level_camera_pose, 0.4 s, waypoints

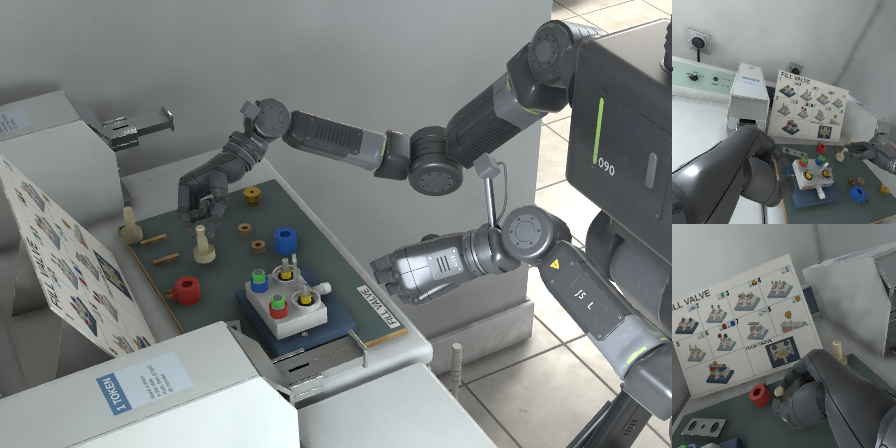R -249 1057 1443, 1 56 -83, -100 0 -1, 2, tips 15 35 124, 15 61 125, 7 44 70, -10 40 62, -21 40 56. L 42 927 1184, -43 58 69, 85 0 52, 6, tips 15 -31 124, 15 -63 126, 6 -43 74, -10 -40 66, -21 -39 59. Base. Camera 1141, -2 59 81, 100 3 0
R438764611501556417400500499002t500500500i500500500m500500500r500500500l500500500 L511732546457558569585500552006t500500500i500500500m500500500r500500500l500500500 B500500500

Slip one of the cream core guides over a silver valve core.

R453754601489556418401500513000t501508497i501491497m500500496r500500497l501501498 L511732546457558569585500553007i500500499
